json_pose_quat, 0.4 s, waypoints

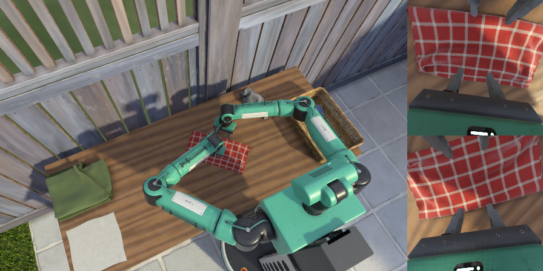R 612 49 868, -11 11 -99, 74 67 -1, 51. L 535 142 869, 9 -9 -99, -72 -70 0, 51. Base. Camera 34 459 2326, 39 -19 -90, -43 -90 1
{"right": {"position": [0.612, 0.049, 0.868], "rotation": [0.070, -0.405, -0.911, -0.027], "gripper": 0.051}, "left": {"position": [0.535, 0.142, 0.869], "rotation": [0.023, 0.919, -0.389, 0.059], "gripper": 0.051}, "base": [0.000, 0.000, 0.000]}

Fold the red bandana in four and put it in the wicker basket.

{"right": {"position": [0.614, 0.053, 0.822], "rotation": [0.070, -0.390, -0.918, -0.031]}, "left": {"position": [0.531, 0.138, 0.823], "rotation": [0.027, 0.920, -0.386, 0.063]}}
